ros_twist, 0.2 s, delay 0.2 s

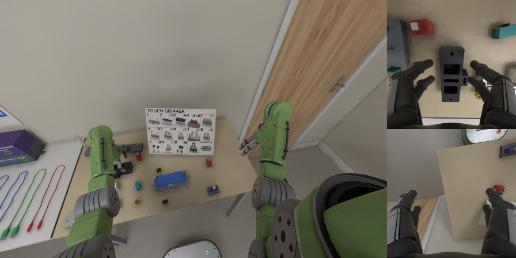R 461 -419 202, 0 0 -100, 10 99 0, 126, tips 18 -74 147, 18 74 147, -18 74 147, -18 -74 147. L 599 296 78, 0 0 -100, -100 -1 0, 70, tips 18 43 147, 18 -43 147, -18 -43 147, -18 43 147. Base. Camera 112 -17 821, 66 -14 -74, -21 -98 0

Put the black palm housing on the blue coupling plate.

right_twist: {linear: {x: 0.000, y: 0.000, z: 0.000}, angular: {x: 0.00, y: 0.00, z: 0.00}}
right_gripper: {position: 0.126}
right_thumb: {thumb_x: 0.000, thumb_y: 0.000, thumb_z: 0.000}
right_index: {index_x: 0.000, index_y: 0.000, index_z: 0.000}
right_middle: {middle_x: 0.000, middle_y: 0.000, middle_z: 0.000}
right_ring: {ring_x: 0.000, ring_y: 0.000, ring_z: 0.000}
left_twist: {linear: {x: 0.001, y: -0.002, z: -0.004}, angular: {x: 0.00, y: 0.00, z: 0.00}}
left_gripper: {position: 0.070}
left_thumb: {thumb_x: 0.000, thumb_y: 0.000, thumb_z: 0.000}
left_index: {index_x: 0.000, index_y: 0.000, index_z: 0.000}
left_middle: {middle_x: 0.000, middle_y: 0.000, middle_z: 0.000}
left_ring: {ring_x: 0.000, ring_y: 0.000, ring_z: 0.000}
cmd_vel: {linear: {x: 0.000, y: 0.000}, angular: {z: 0.00}}
